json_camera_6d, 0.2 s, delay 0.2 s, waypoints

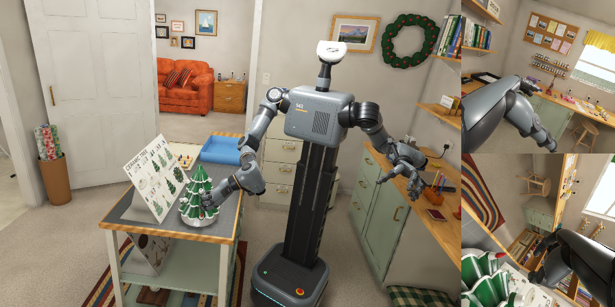R -109 189 1180, -78 21 59, -41 55 -73, 19, tips 17 22 124, 26 71 125, 6 44 74, -13 40 66. L 579 115 1037, -77 58 -27, -44 -18 88, 96, tips 17 13 122, 29 -106 123, 6 -107 125, -18 -107 121. Base. Camera 836, 5 -91 -41
{"right": {"position": [-0.109, 0.189, 1.180], "rotation": [0.476, 0.810, 0.343, -0.406, 0.548, -0.731], "gripper": 0.019, "thumb": [0.017, 0.022, 0.124], "index": [0.026, 0.071, 0.125], "middle": [0.006, 0.044, 0.074], "ring": [-0.013, 0.040, 0.066]}, "left": {"position": [0.579, 0.115, 1.037], "rotation": [-0.463, -0.796, -0.390, -0.437, -0.178, 0.882], "gripper": 0.096, "thumb": [0.017, 0.013, 0.122], "index": [0.029, -0.106, 0.123], "middle": [0.006, -0.107, 0.125], "ring": [-0.018, -0.107, 0.121]}, "base": [0.000, 0.000, 0.000]}

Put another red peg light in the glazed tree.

{"right": {"position": [-0.139, 0.075, 1.188], "rotation": [0.542, 0.804, 0.246, -0.391, 0.500, -0.772], "gripper": 0.019, "thumb": [0.017, 0.021, 0.123], "index": [0.026, 0.072, 0.125], "middle": [0.006, 0.044, 0.075], "ring": [-0.013, 0.040, 0.066]}, "left": {"position": [0.579, 0.114, 1.037], "rotation": [-0.464, -0.796, -0.390, -0.437, -0.177, 0.882], "gripper": 0.096, "thumb": [0.017, 0.013, 0.122], "index": [0.029, -0.106, 0.124], "middle": [0.006, -0.107, 0.125], "ring": [-0.018, -0.107, 0.121]}, "base": [0.000, 0.000, -0.001]}
